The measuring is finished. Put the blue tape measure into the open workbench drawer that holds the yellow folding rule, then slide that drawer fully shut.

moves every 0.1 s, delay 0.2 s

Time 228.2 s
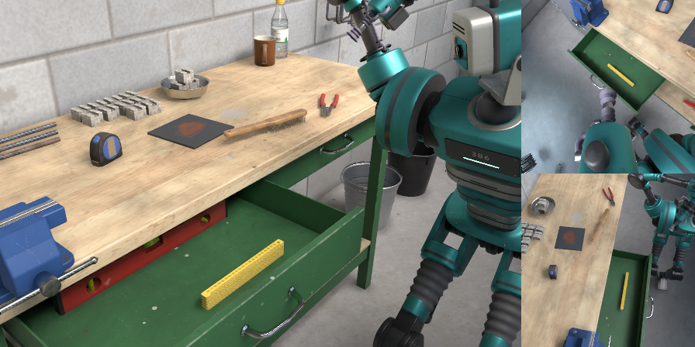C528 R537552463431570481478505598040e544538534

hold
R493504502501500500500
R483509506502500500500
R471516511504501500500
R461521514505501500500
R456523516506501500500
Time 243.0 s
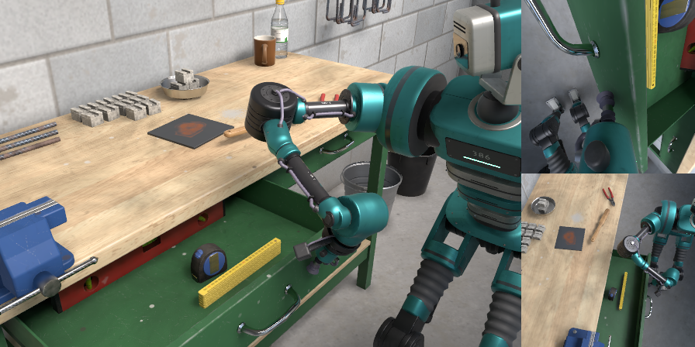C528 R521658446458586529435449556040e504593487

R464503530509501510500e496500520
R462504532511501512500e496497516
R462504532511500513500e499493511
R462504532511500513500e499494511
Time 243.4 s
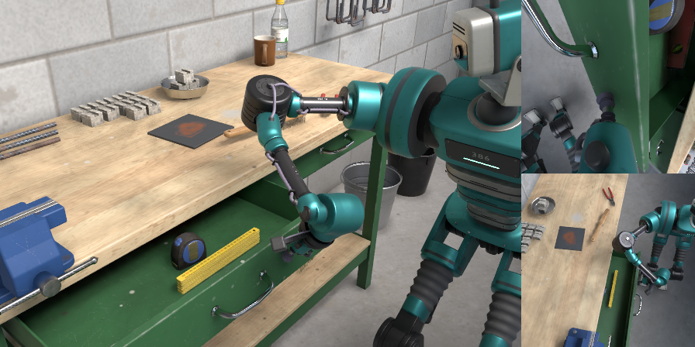C528 R507659458447575539443434549040e502592495

R462504532511501513500
R462504532511501513500
R462503532511500512500
R462502532511500512500
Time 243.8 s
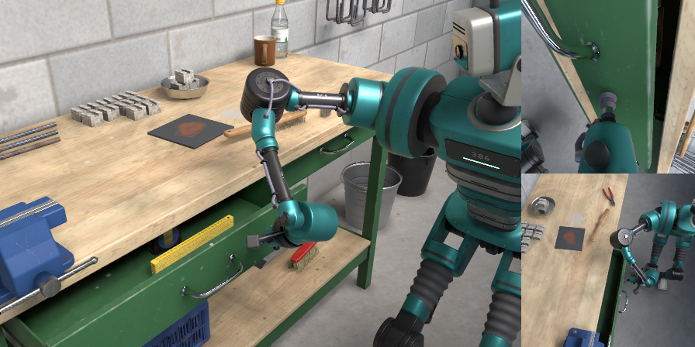C528 R492660472434556551458417536040e501591499

R463501531510501512500
R467501527506501508500
R473500523e499500521
R477500520e499501522
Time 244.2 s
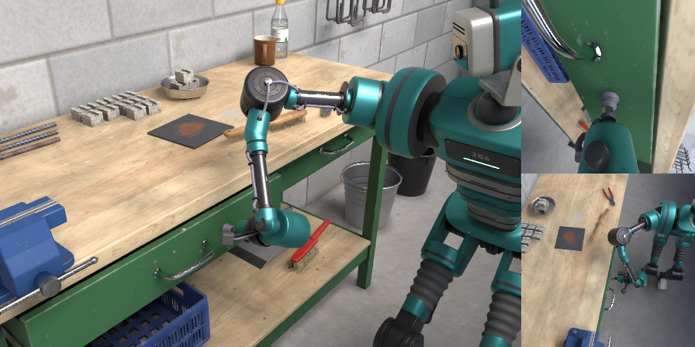C528 R477661484427538558471407525040e501591504

R480500517e500499519
R484500513e500500513
R489500509
R494500506
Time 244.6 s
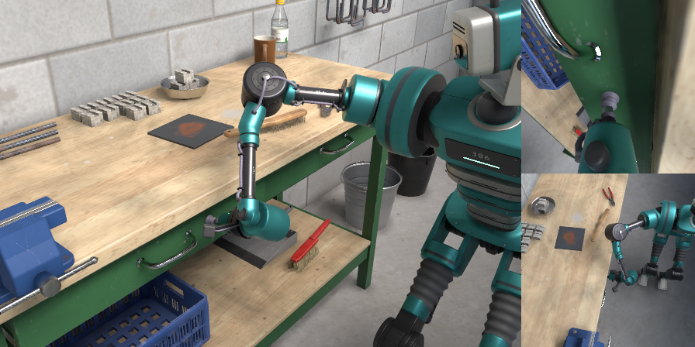C528 R469661491427537558472407524040e501591511

hold
hold
hold
hold
R498500501
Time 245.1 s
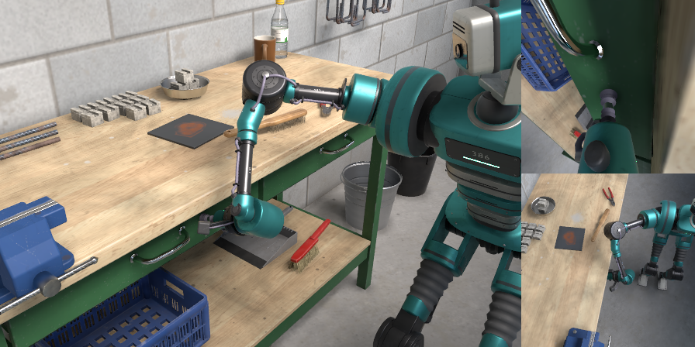C528 R467661493427537558472407525040e501591513

R496500503
R495500504
R495500505
R494500505
R494500506
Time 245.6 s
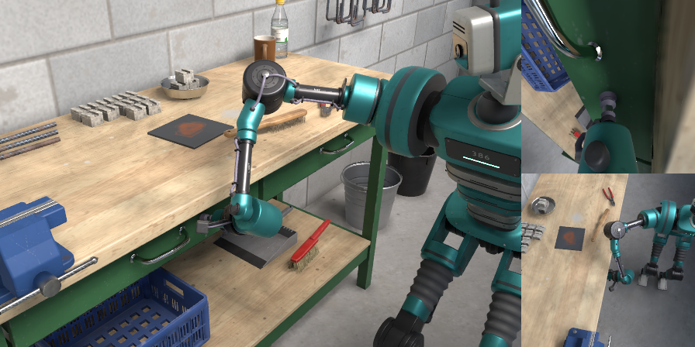C528 R466661493427538558472407525040e501591514

R500500500
hold
hold
hold
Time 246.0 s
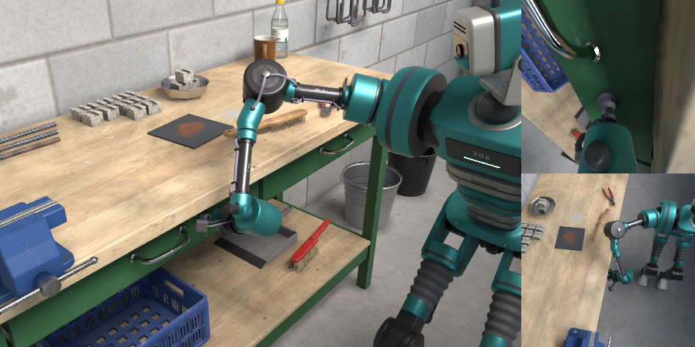C528 R466661493427537558472407524040e501591513

hold
hold
R508499494
R518497485
R526493478496499497500
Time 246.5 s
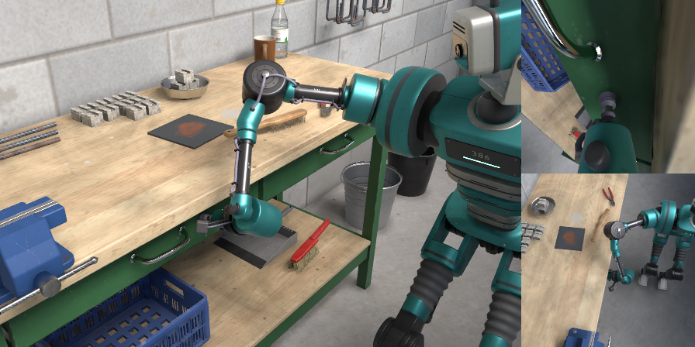C528 R468661492427537558472407525040e501591512

R529489476492498494500
R526487479490498492500e503483499
R520487482490498491500
R515489487491498493500
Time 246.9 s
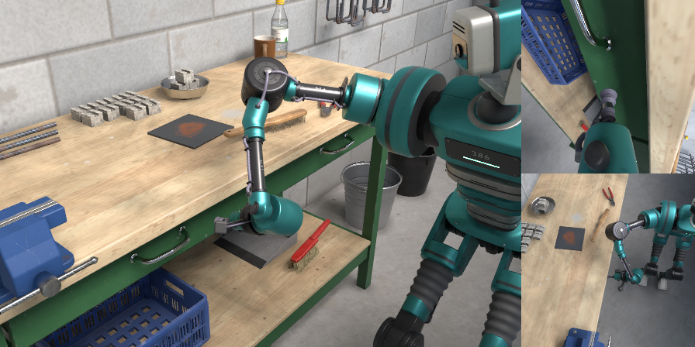C528 R479656483429548552464413533040e502586509

R511493492494499495500
R505496495497500497500
hold
R500500500
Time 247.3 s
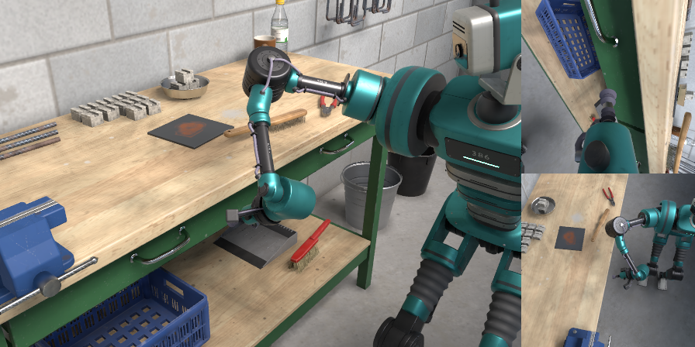C528 R484653478433558545457419540040e502583512

hold
hold
hold
hold
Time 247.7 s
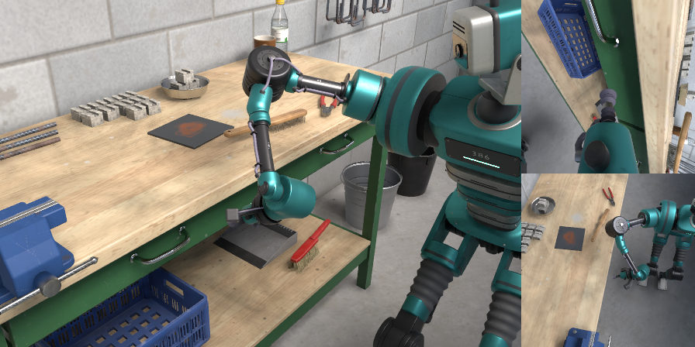C528 R484653478433559545457419540040e502583512

hold
hold
hold
hold
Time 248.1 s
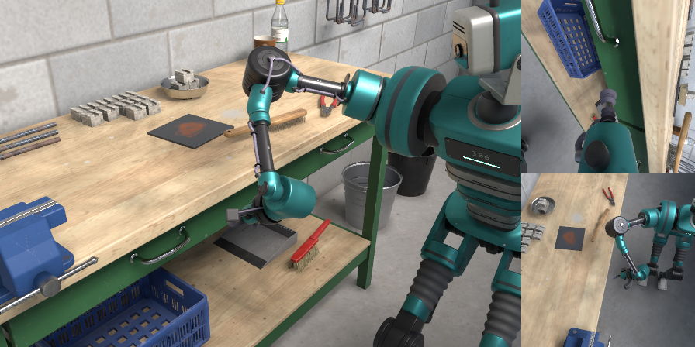C528 R484653478433559545457419540040e502583512

hold
hold
hold
hold
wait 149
done
